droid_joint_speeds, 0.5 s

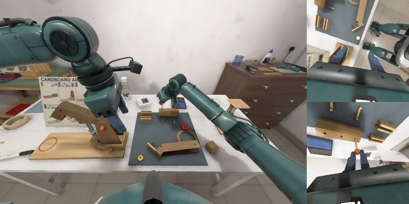R joints 60 16 -49 80 46 -83 14, 615 -55 123, 42 25 -87, -52 86 0, 14. L joints 115 43 -87 125 116 -84 0, 327 91 286, 4 -20 -98, -99 -12 -2, 65. Torso joints 323. Base. Head 0 38. Camera 116 0 513, 79 0 -62, 0 -100 0

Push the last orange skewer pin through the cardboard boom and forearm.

[0.15, -0.02, 0.06, 0.02, 0.07, -0.18, 0.02, 1.00, 0.00, 0.00, 0.00, 0.00, 0.00, 0.00, 0.00, 0.41, 0.000, 0.000, 0.000, 0.000, 0.00, 0.00]
